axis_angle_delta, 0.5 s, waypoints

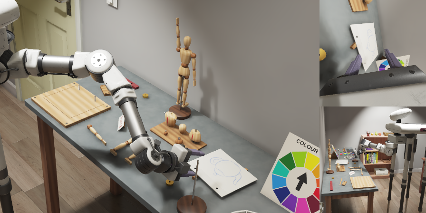R 580 -631 95, 88 -17 -44, 44 -4 90, 67. Base. Camera -373 -1293 1056, 63 56 -54, 69 -72 6

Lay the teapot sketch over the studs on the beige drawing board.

position: 0.4 -0.7 -0.7; rotation: 0.73 -0.14 -0.67 3.0
base: 0.0 0.0 0.0
